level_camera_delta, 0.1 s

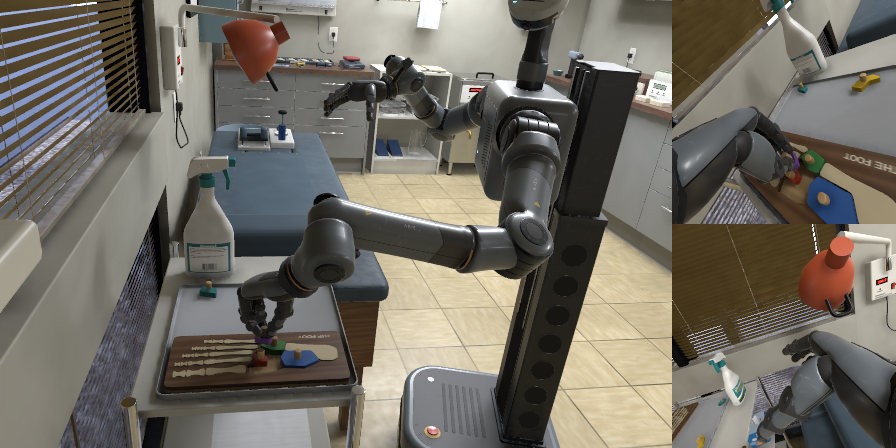R 52 284 1388, -35 54 -76, -94 -17 31, 96, tips 17 -13 122, 29 106 124, 6 107 125, -18 107 121. L -84 523 745, -7 100 5, 87 8 -49, 1, tips 17 -38 123, 24 -58 124, 6 -53 124, -13 -42 57. Camera 1414, 3 40 92, 100 -6 0

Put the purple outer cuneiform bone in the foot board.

R500500500 L501504500499492501499t501489496i499507498m500503499r500500500
